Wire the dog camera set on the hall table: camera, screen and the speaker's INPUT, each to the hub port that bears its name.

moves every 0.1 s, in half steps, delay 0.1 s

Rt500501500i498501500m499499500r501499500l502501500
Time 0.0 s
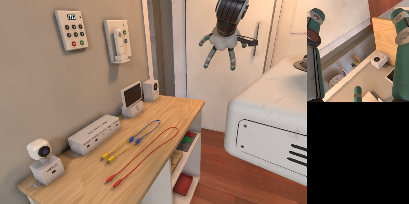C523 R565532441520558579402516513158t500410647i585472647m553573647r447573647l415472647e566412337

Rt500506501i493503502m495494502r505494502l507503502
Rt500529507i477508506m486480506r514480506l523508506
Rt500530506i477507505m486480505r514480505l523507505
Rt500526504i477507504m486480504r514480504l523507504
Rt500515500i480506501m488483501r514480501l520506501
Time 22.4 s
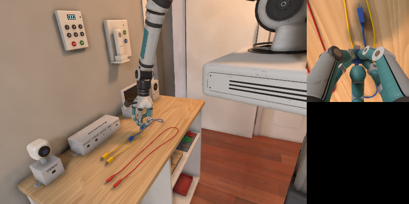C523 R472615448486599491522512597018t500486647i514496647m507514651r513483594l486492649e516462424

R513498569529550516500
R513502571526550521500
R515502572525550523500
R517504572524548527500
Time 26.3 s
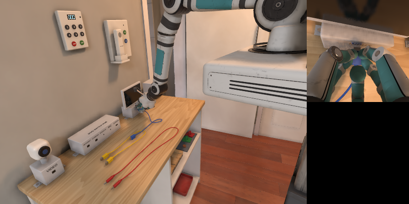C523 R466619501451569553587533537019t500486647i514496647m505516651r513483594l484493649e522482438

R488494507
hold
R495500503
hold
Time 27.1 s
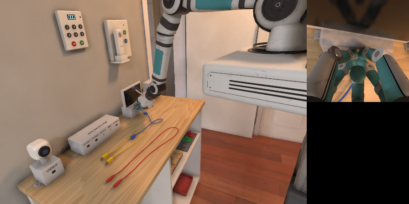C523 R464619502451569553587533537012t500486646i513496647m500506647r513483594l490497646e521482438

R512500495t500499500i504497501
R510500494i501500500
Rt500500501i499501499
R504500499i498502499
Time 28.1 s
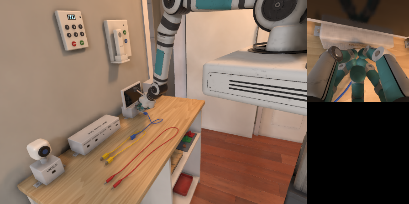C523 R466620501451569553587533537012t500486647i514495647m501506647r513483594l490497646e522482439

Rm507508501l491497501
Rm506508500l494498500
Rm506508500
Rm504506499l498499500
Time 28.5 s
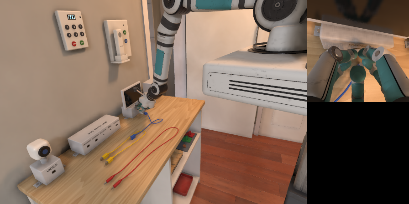C523 R466620501451569553587533537020t500486647i514495647m511514648r513483594l479494647e522482439

Rm502503499
hold
Rm500500499
hold
hold
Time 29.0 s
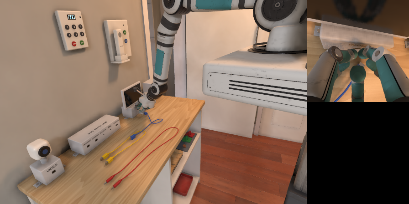C523 R466620501451569553587533537024t500486647i514495647m514519647r513483594l477493647e522482439

R519490490
R532482481496504499500
R528484478486518499500
R518488480477532500500
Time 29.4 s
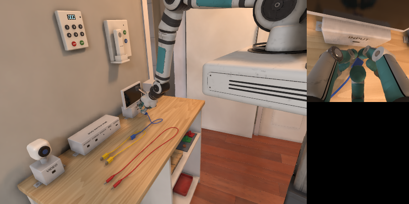C523 R470617499453570553588534533024t500486647i514495647m514519646r513483594l477493647e523479438

R513490481471540499500
R514492479468542496500
R511492482472536497500
R510492486478528498500
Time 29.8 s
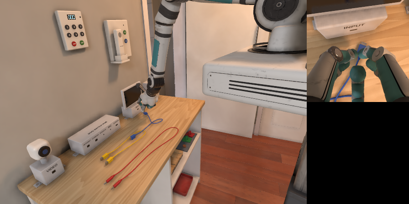C523 R473616494470583547593536495024t500486647i514495647m514519646r513483594l477493647e520471434

R511494488482526499500
R511494488484522500500
R508496492488516499500
R508496494490514499500
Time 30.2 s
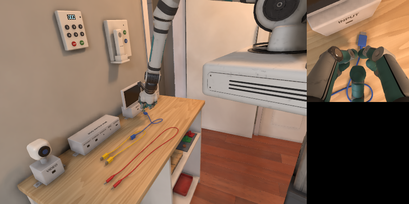C523 R475615491477588541591534477024t500486647i514495647m514519646r513483594l477493647e520469433

R506498493490512499500
R508496494492512500500
R508498494492512500500
R508498494492510500500
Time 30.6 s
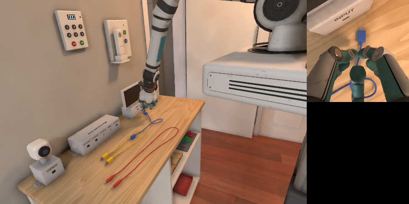C523 R476615490481591537588532466024t500486647i514495647m514519646r513483594l477493647e521468432

R508496494492510500500
R508496494492510498500
R505498495494510499500
R503498495
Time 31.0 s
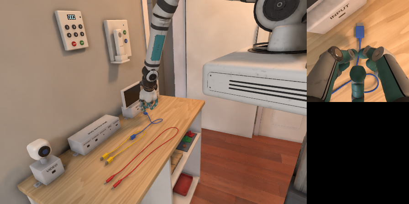C523 R477615489484593533586529458024t500486647i514495647m514519646r513483594l477493647e521467432

hold
hold
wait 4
R505500497
hold
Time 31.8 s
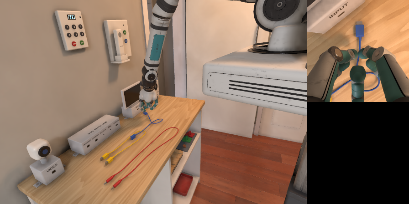C523 R477615489485593533585529456024t500486647i514495647m514519646r513483594l477493647e521467432

R502498499
hold
hold
R500504506501498502500
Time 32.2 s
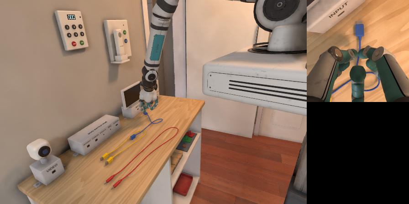C523 R477615488485593533585529456024t500486647i514495647m514519646r513483594l477493647e521467432

R499512514505498503500
R498516518507498504500
R495514519509498504500
R495514519509498504500
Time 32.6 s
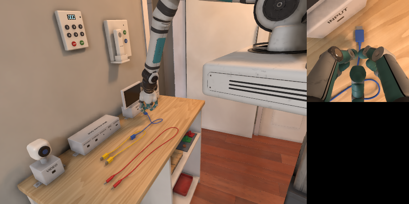C523 R476618492482592536585533459024t500486647i514495647m514519646r513483594l477493647e520470433

R495516519509498504500
R495516521511498505500
R494520525513498505500
R491520529513498505500
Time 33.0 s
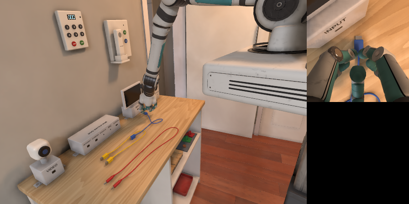C523 R474622497479588543585538463024t500486647i514495647m514519646r513483594l477493647e520475435

R496518517507498504500
R498514508503498503500
R501512502
R502510500
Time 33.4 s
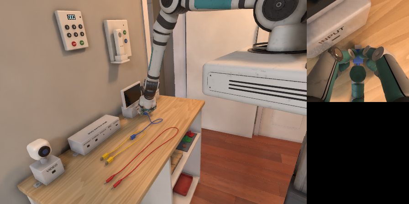C523 R472626500476585547584542466024t500486647i514495647m514519646r513483594l477493647e519481436

R502506499
R502502499
hold
Ri499501499
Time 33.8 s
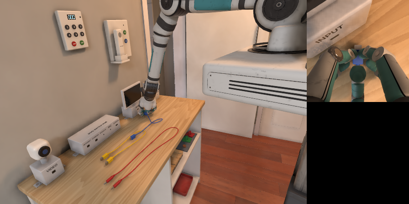C523 R472627500476585547584542466024t500486647i514495647m514519646r513483594l477493647e519483436

Ri498501499
hold
R502498499502500500500i498501499
R505502497513500507500
R505506495524502512500i499500500
R503504495520502511500i501499500
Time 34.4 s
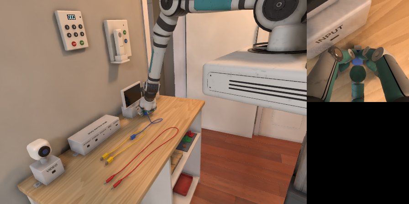C523 R473627500475583550583545468024t500486647i512496646m514519646r513483594l478492647e519484436

Ri501499501m500502501l498501501
R502502500501500502500m500503501l496501501
R502502500m499504501l494502501
Rm499506502l492502502
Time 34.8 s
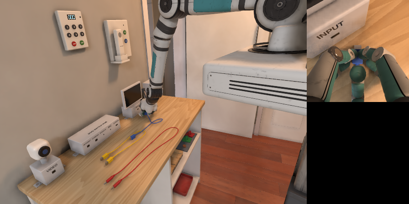C523 R473628500471576558580552472023t500486647i513495647m515518646r513483594l479492646e518485436

Rm499507502l491502502
Rl490502503
R502502499495500497500
R502502500485502492500
R502504500485502494500
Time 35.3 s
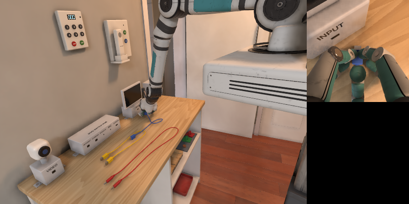C523 R472627500473579555581549469024t500486647i513495647m514520647r513483594l476493646e518484436

R502504499
R503504497496500499500
hold
hold
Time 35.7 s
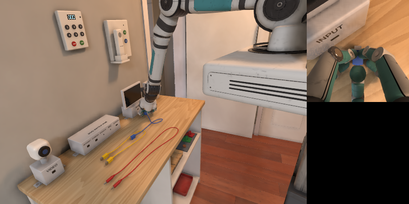C523 R472627500474581552582547467024t500486647i513495647m514521647r513483594l476494646e518484436

Rm494492500l510502500
Rl510501500
Rm495492500
Rm499499501l502501501
Rm497496500l504501500
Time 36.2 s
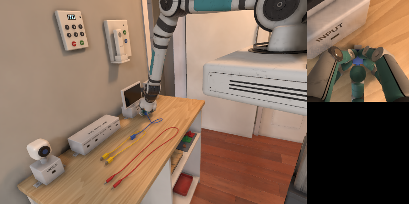C523 R472627500474581552582547467019t500486647i513495647m511514647r513483594l483494647e518484436

Ri500502499m497496499l506501499
Rl507502499
Ri500503498m496498499
Rl506503498
hold
